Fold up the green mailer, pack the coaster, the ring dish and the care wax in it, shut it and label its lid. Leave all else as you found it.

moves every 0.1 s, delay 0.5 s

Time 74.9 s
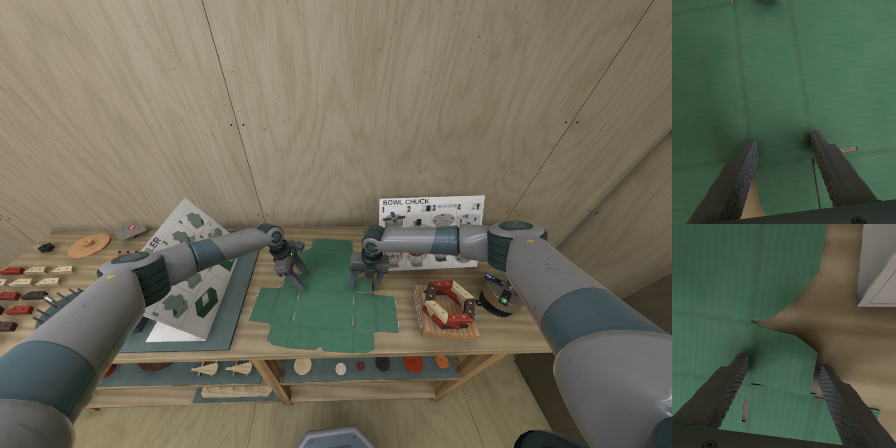C542 R528693370495600500600505492080e599592331 L470692376535594497492500400060e399598315

R491501501
hold
R495501500
hold
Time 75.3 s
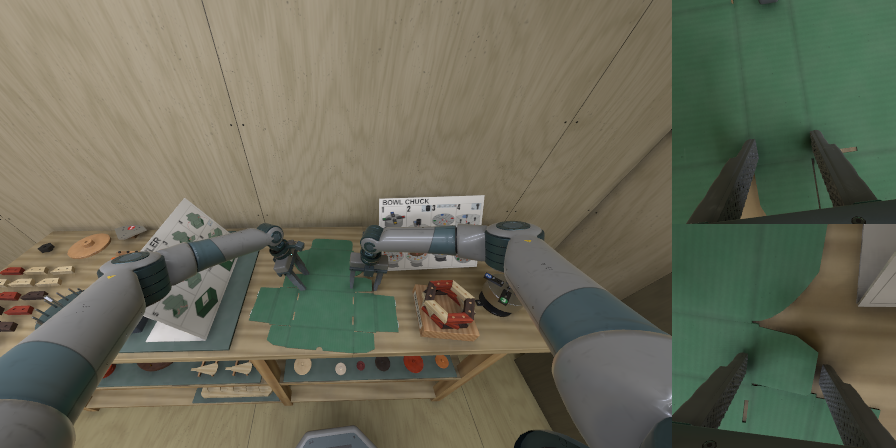C542 R527693370497600500600503492081e597592332 L470692376535594497492500400060e398598315

hold
R493500500
R491500501
R490499501
R491498501
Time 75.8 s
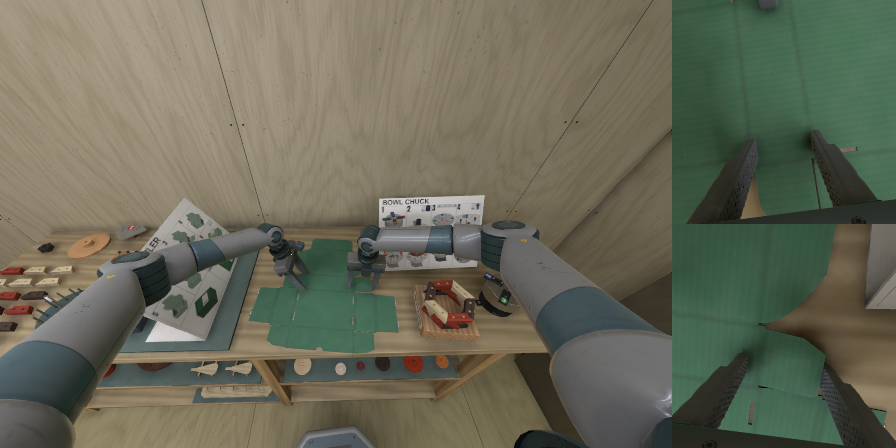C542 R526693371497600500600503492081e596592332 L470692376535594497492500400060e398598315

R491496500
R491494500
R491491500
R491490500
R491487500e500492503
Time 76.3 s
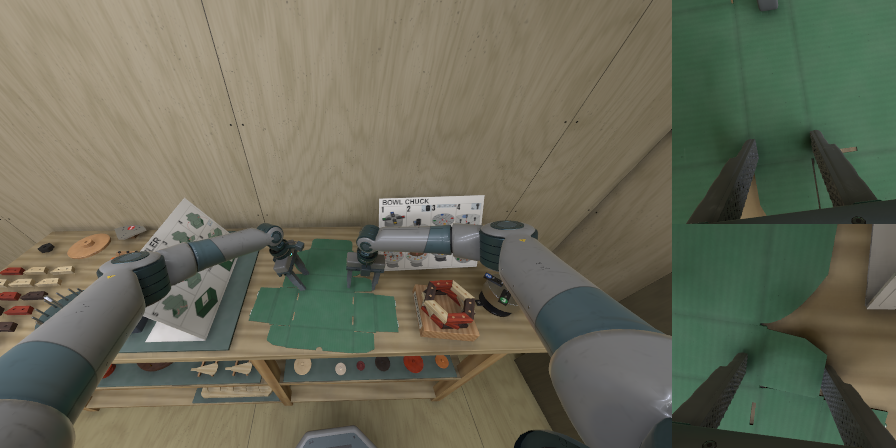C542 R525693371497600500600503492083e595592333 L470692376534594497492500400060e398598315

R491486500
R490483500
R490483500500500502500
R491487500
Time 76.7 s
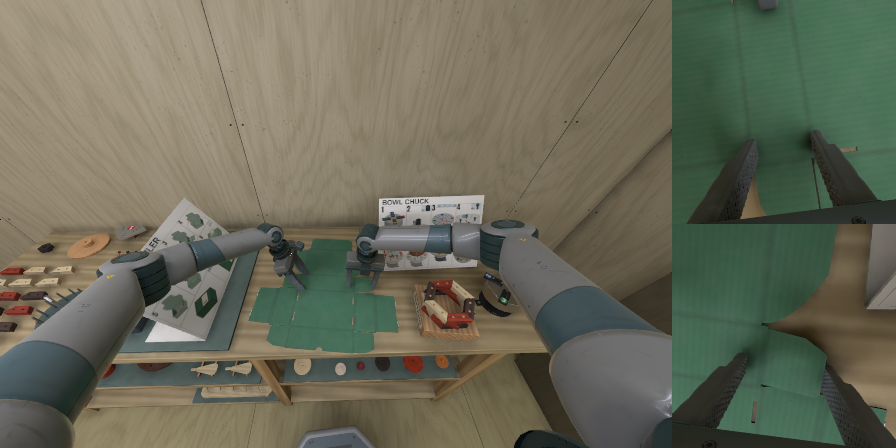C542 R524691371497600500600503492083e595591333 L470692376534594497492500400060e398598315

hold
hold
R499499500
hold
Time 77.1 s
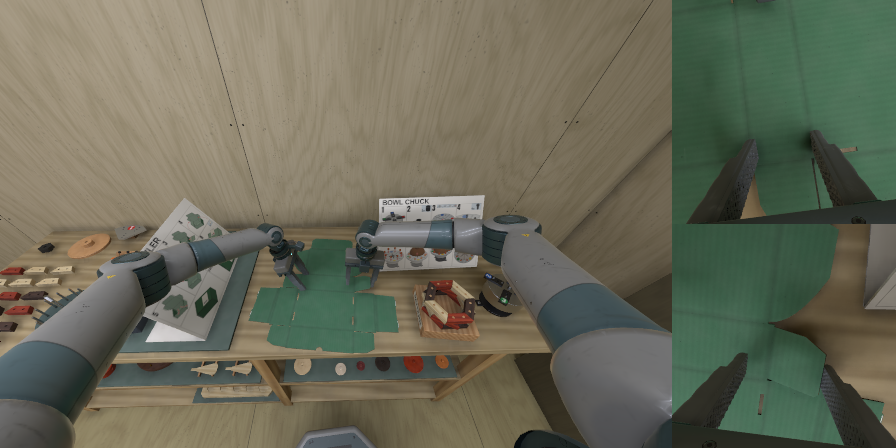C542 R523687371496600500600504492081e595589334 L470692376535594497492500400060e398598315

R498498500
R493493501
R486487502
R478485503
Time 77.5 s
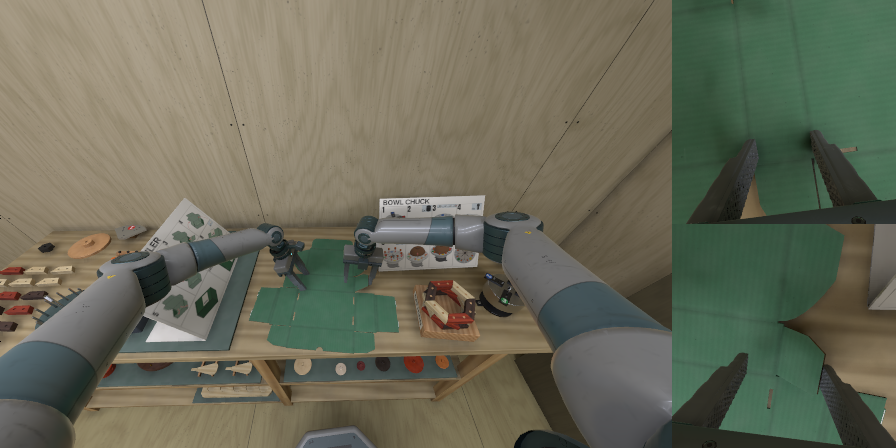C542 R522684371495600500600505492080e596587334 L470692376535594497492500400060e398598315

R472487503
R469492503
R468498503e471500508
R469506502
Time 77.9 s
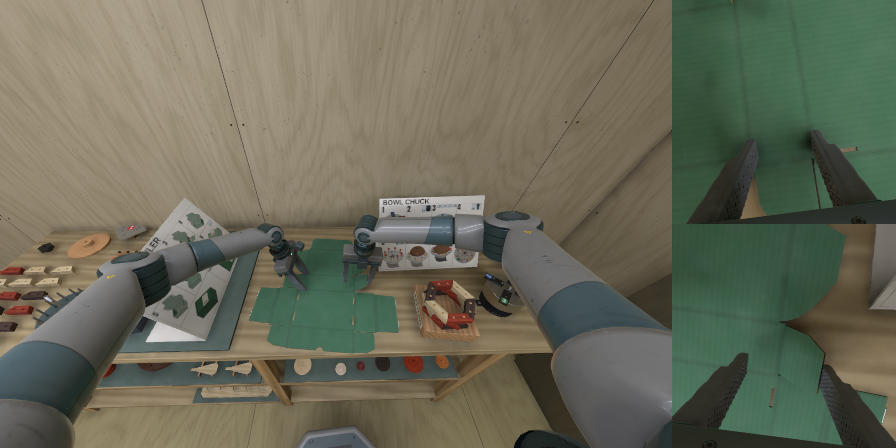C542 R520682371495600500600505492080e595587334 L470692376535594497492500400060e398598315

R470513502
R474519502
R479523502
R484524502
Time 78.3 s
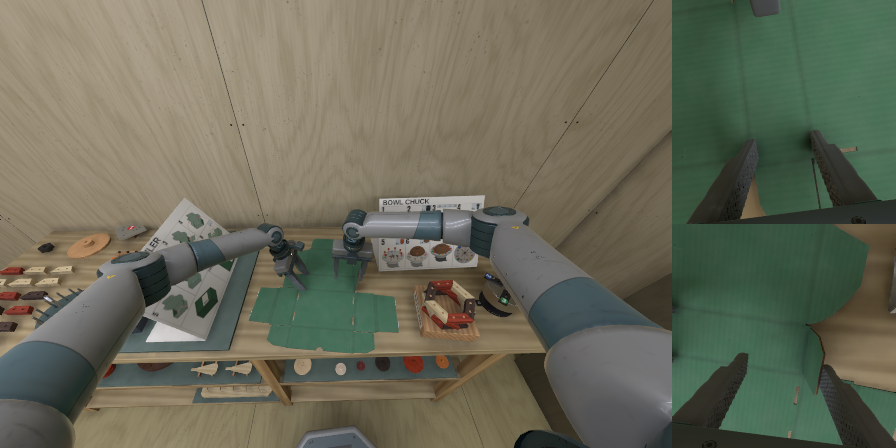C542 R511678372495600500600505492080e589586337 L470692376535594497492500400060e399598315

R489522501
R494515500
R498507498
R499501488
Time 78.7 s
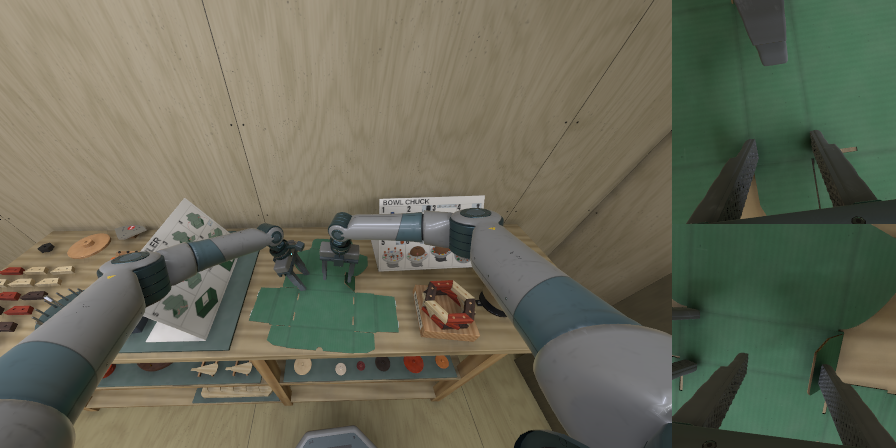C542 R501683372495600500600505492080e579588338 L471692376535594497492500400060e399598315

R498499477e507498500
R498498468
R498498467499500500500 L499510497
R501499473492500500500 L499495489
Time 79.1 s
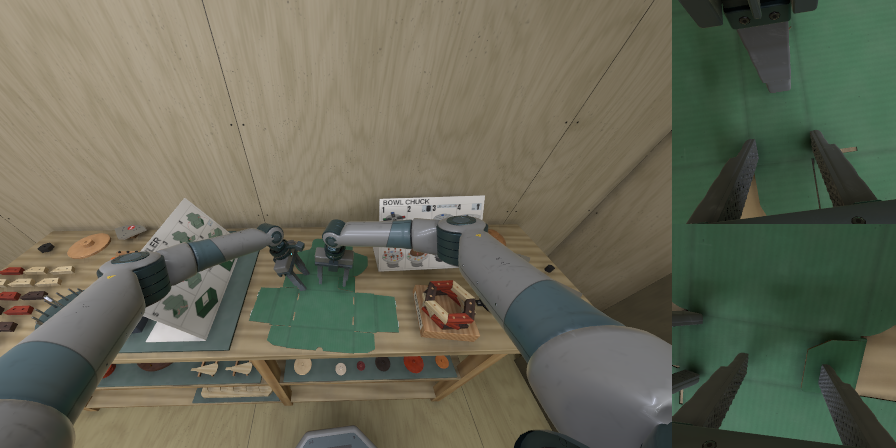C542 R498690373495600500600505492080e573593338 L471692376535594497492500400060e399598315

R504500481485500500500 L498479479500500502500
R506500487480500500500 L497474461501500505500
R506499486479499500500 L496475447501500507500e469480491
R507498486479499500500 L496486435501500509500e473485490
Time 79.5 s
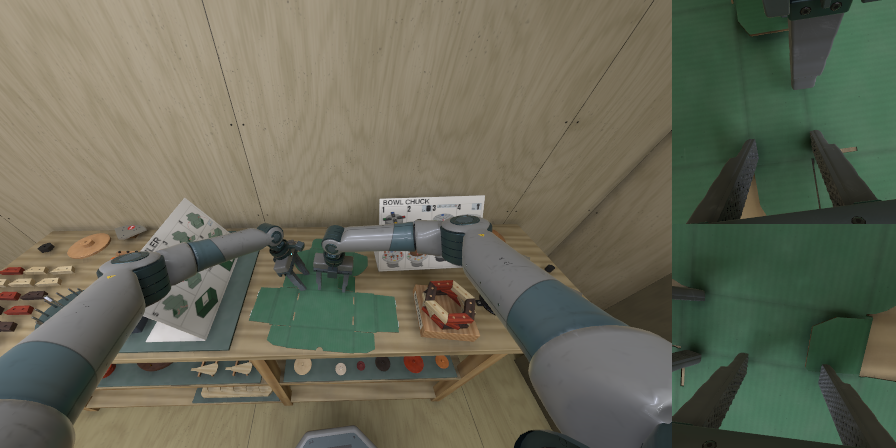C542 R497689363495600501600505492080e576593337 L471691376535594497492500400060e399598315

R507498487479499500500 L496492432500500510500e479489491
R508499489478500499500 L497495433500500510500e486494493
R507501490479500499500 L500497436501500510500
R505505492486500500500 L507500439502500511500
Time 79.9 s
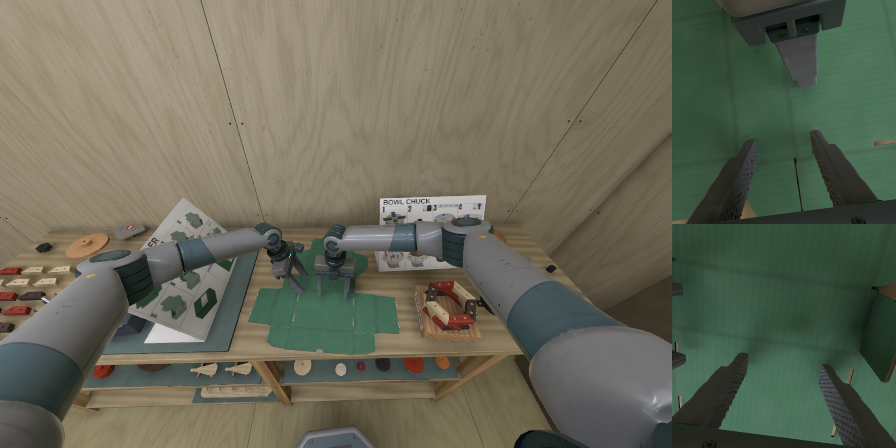C542 R498689357495599483600503491080e576594335 L470686366531595498492500400060e392595311

R502510495 L517504442503500511500
R501514496 L528508448504500512500
R501517496 L534511455505500511500
R501516497500500500500 L528518470504500509500
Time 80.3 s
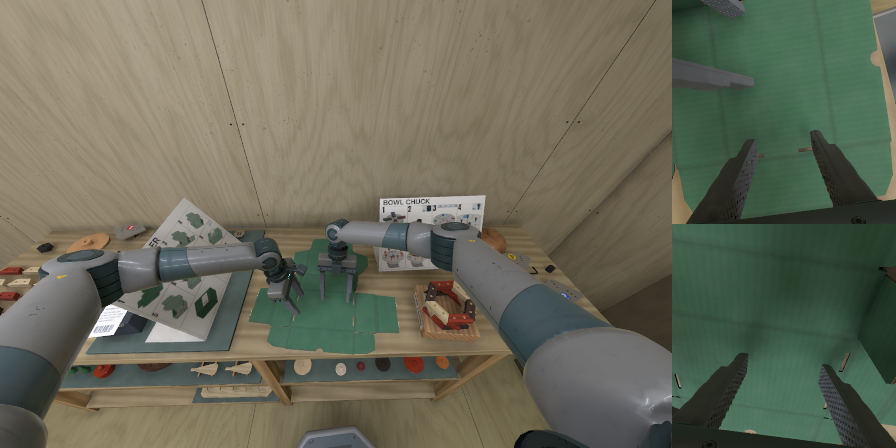C542 R501689353496589455600500492080e567598335 L469683342519598500492501400060e382590308

L518523485
L507523497501500502500
L502517501
L500509502500500500500
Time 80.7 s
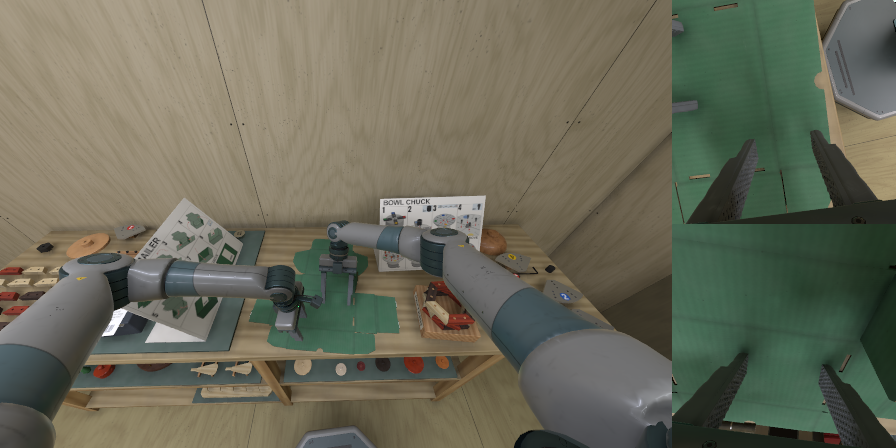C542 R501691353496587450600500492080e564600335 L476685323505600505492505400060e391596311

L501504503
L501504507
L501503512
L502503515
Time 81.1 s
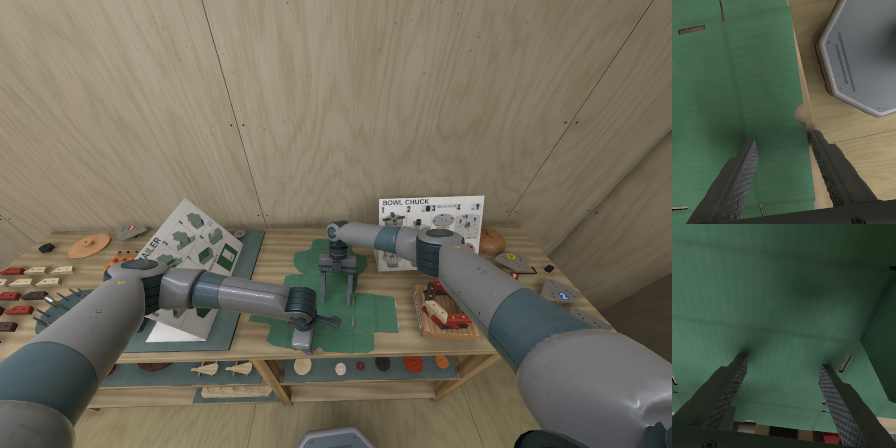C542 R501691353496586449600500492080e562601335 L480693320501600507492507401060e399603313

L502502518
R501516496 L501501515
L501500515
L501498513503500499506
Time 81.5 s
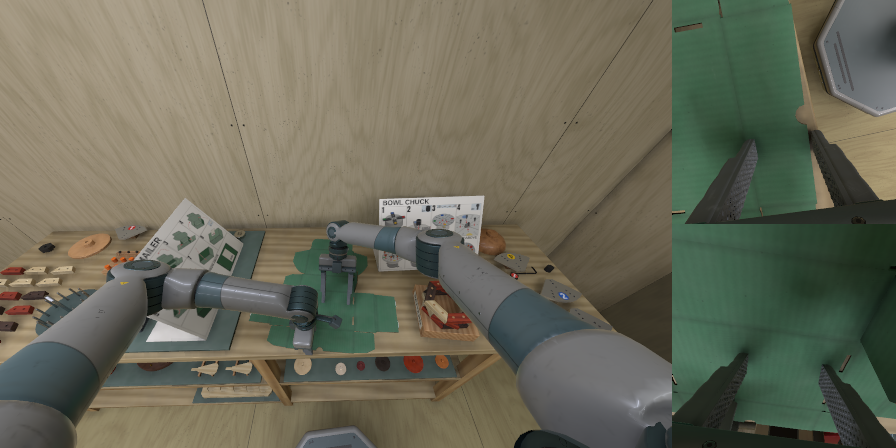C542 R501691354496586449600500492080e561601336 L481693321500600505492505400062e399602314

L501496512
L502493510
L503489509e499492504
L503485510e499490505
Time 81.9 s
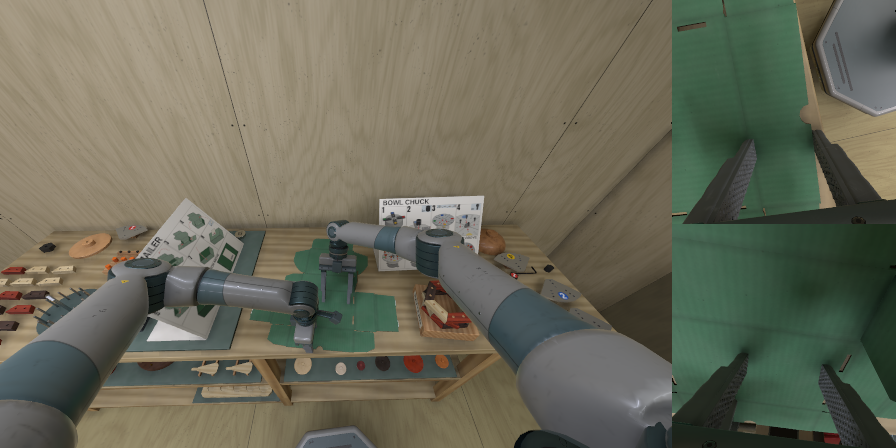C542 R501691355496587450600500491080e562601336 L481693323500600504492504400064e400602315

L503483510e499489505
L503482512503499499500e498489505
L503482512
L503486512
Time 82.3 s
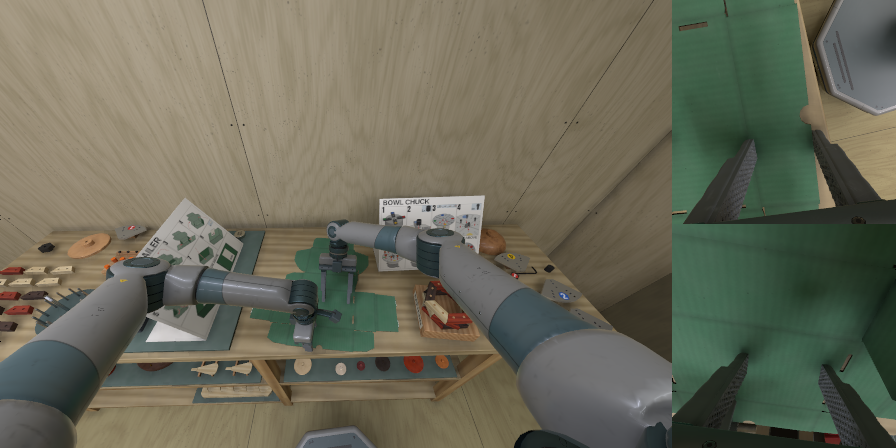C542 R501691354496586450600500491080e562601335 L481692323500600504491504400063e400601314

hold
hold
hold
hold
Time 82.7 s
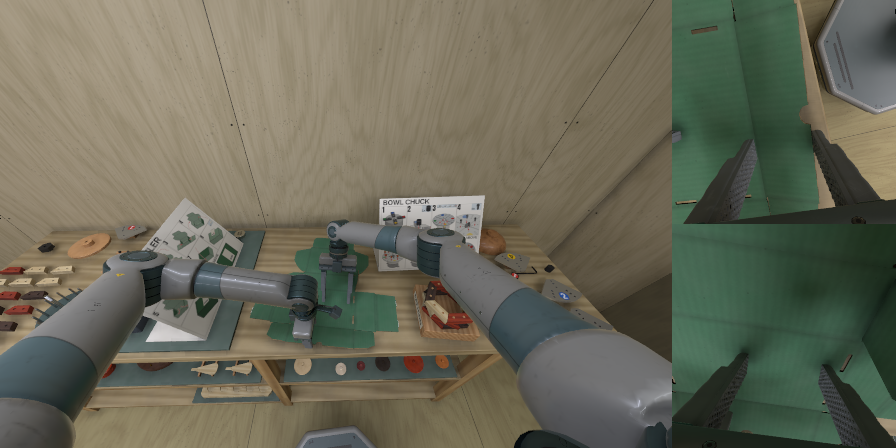C542 R501691354496587450600500491080e562600336 L481686325500600505491505401063e399597316

L502494511
L502489515503500499500
L501487520
L499488523
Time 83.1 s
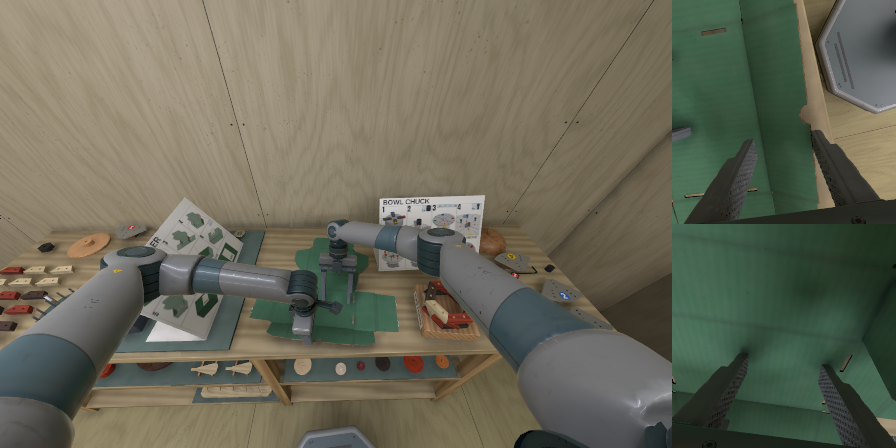C542 R501691354496587450600500491080e562600336 L481684325500600505491505401063e399596317

L495490525
L490494524503500500500
L484502518
L481510513
L485518506
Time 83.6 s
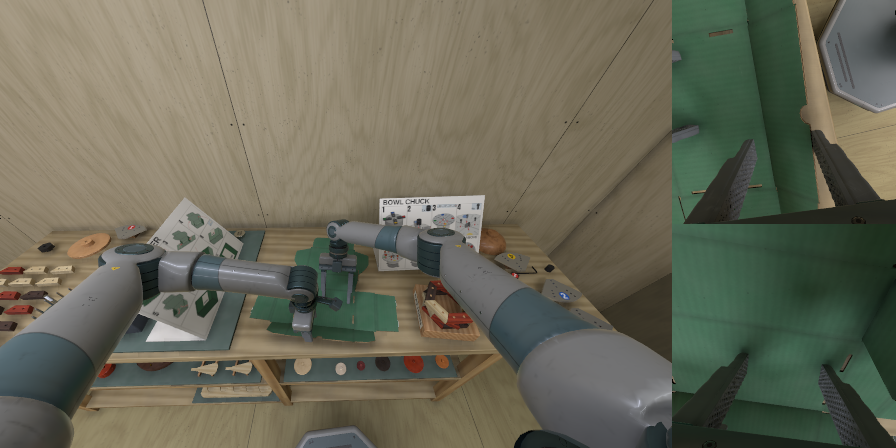C542 R501691355496587450600500491080e562600336 L481682327500600505491505401063e399594318

L491523502500500500500
L496527498497500500500
L498527496494500501500
L499520497495500501500
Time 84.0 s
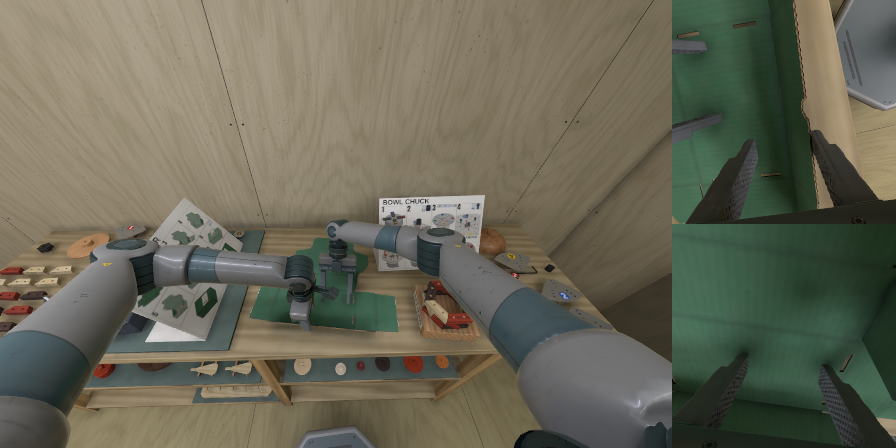C542 R501691354496586450600500491080e562600335 L478679334501600506491506401061e397591317

hold
hold
hold
L500500502499500500510
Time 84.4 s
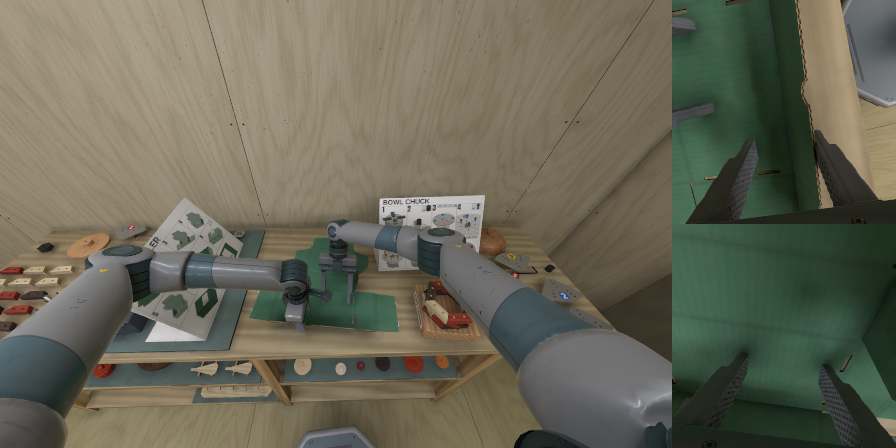C542 R501691354496587450600500491080e562600335 L475688334501600504491504401061e396595315

hold
L501500502500500500496
L501499501
hold
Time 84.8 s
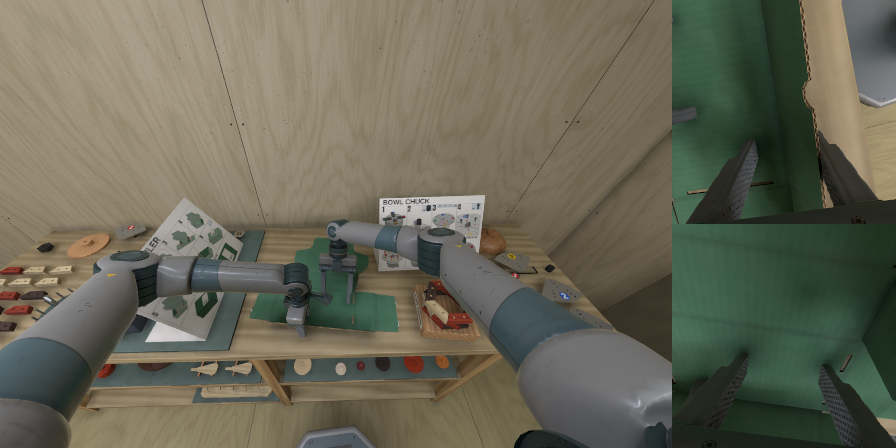C542 R501691354496587450600500491080e562600335 L474692333500600501491501400061e396597314

hold
L500499501499500499460
L500499501499500499460
L500500502500500500467
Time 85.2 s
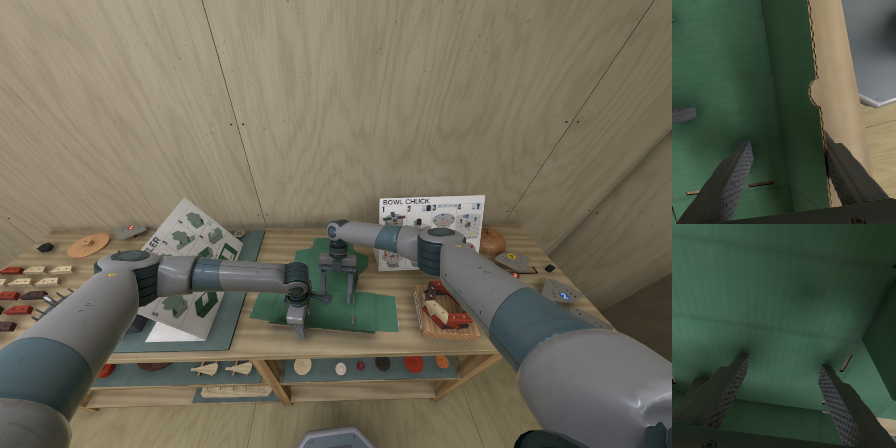C542 R501691354496587450600500491080e562600335 L474692333500600500491500400070e397597314

hold
hold
hold
hold
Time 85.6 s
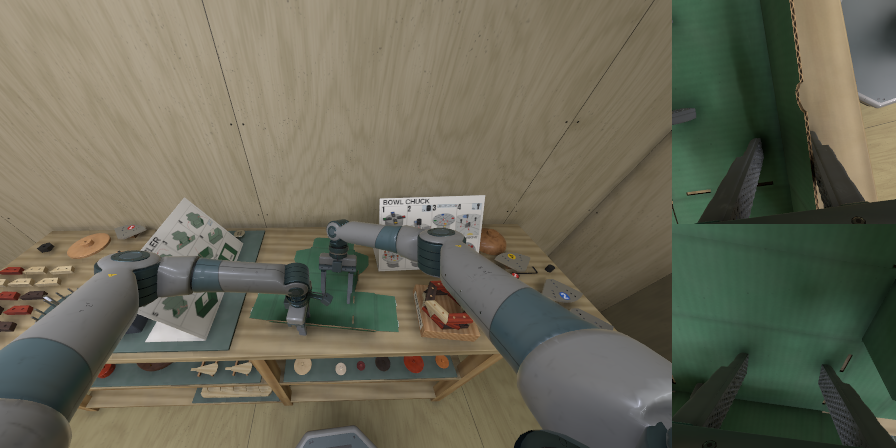C542 R501691354496587450600500491080e562600335 L475692333500600500490500400033e396597314

hold
R502512493
R505497496502500500500
R511481498504500500500e525485505
R525473498509500499500
R537470498515500499500
R547476494519500499500
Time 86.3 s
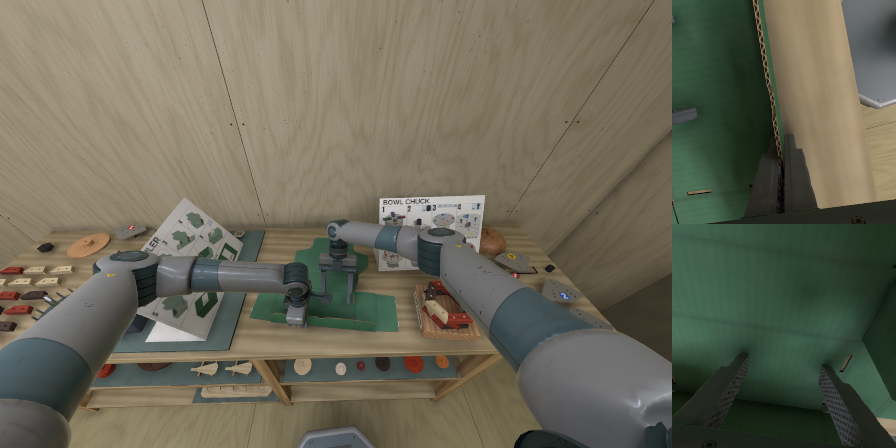C542 R501691354496587450600500491080e562600335 L475692333501600501491501400003e396597314

R550480492521499499500
R548482486520499499500 L500500495499499500500
R542482478518499499500 L499500493
R537482466515500499500e551483482 L498500490
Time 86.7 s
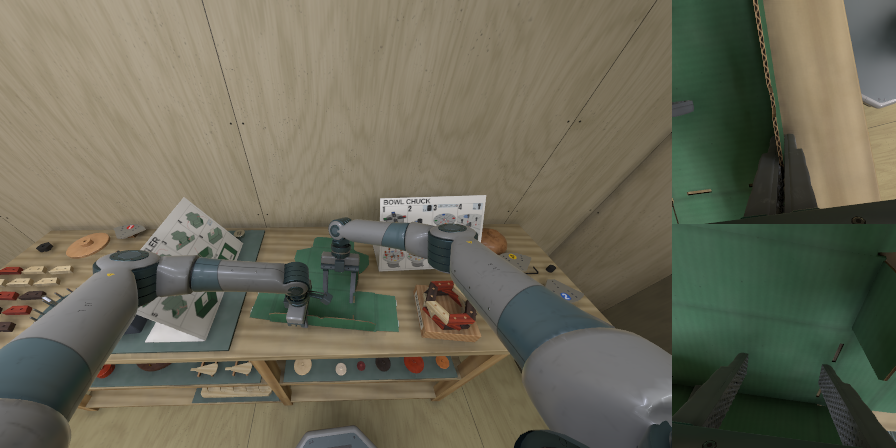C542 R506685353497590456600499491080e577594335 L475692333500600501490501400003e397596313

R533482456513500499500e545486481 L498501490
R528484450511500499500e538491481 L499505492
R523488446508500499500e530498482 L499508495
R513496446505500499500e518505487 L500509496499499500500
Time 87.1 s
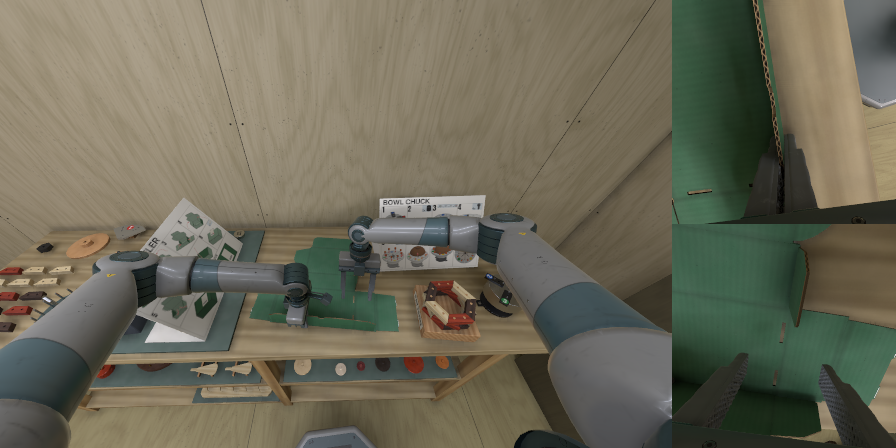C542 R521679351498597477600500492080e596588333 L474692333500600501491501400003e396597313

R505507450
R499525465
R498539482
R502533502
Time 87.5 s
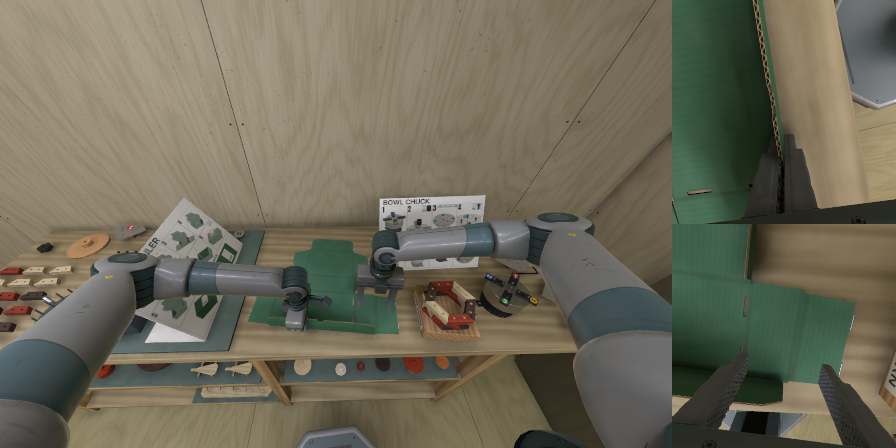C542 R533673337499600495600500492080e614582326 L474692330500600501491501400003e395597312

R506518516
R505505526
R500500530
R490499531e487493512
